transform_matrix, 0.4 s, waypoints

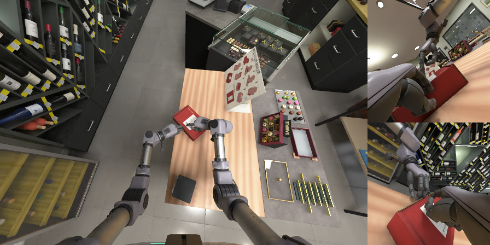R 519 -82 970, 10 19 -98, 45 87 21, 0, tips 33 78 95, 26 110 122, 5 40 64, -11 38 59, -27 36 54. L 515 25 932, 34 -55 -76, -39 65 -65, 17, tips 15 -31 124, 22 -62 125, 5 -64 127, -11 -40 66, -27 -38 59. Base. Head 0 66. Camera 219 0 1748, 41 0 -91, 0 -100 0
right matrix: -0.886 0.453 0.097 0.519 0.463 0.867 0.186 -0.082 0.000 0.210 -0.978 0.970; gripper: 0.000; thumb: 0.033 0.078 0.095; index: 0.026 0.110 0.122; middle: 0.005 0.040 0.064; ring: -0.011 0.038 0.059; little: -0.027 0.036 0.054
left matrix: -0.856 -0.393 0.336 0.515 -0.517 0.654 -0.552 0.025 -0.003 -0.646 -0.763 0.932; gripper: 0.017; thumb: 0.015 -0.031 0.124; index: 0.022 -0.062 0.125; middle: 0.005 -0.064 0.127; ring: -0.011 -0.040 0.066; little: -0.027 -0.038 0.059
base: 0.000 0.000 0.000
head: 0.001 1.153

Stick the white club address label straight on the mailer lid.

right matrix: -0.890 0.447 0.089 0.500 0.456 0.870 0.186 -0.156 0.006 0.206 -0.979 1.020
left matrix: -0.856 -0.393 0.336 0.532 -0.517 0.654 -0.552 0.005 -0.002 -0.646 -0.763 0.932; thumb: 0.016 -0.032 0.124; index: 0.022 -0.061 0.125; middle: 0.005 -0.064 0.126; ring: -0.012 -0.040 0.066
head: -0.001 1.153
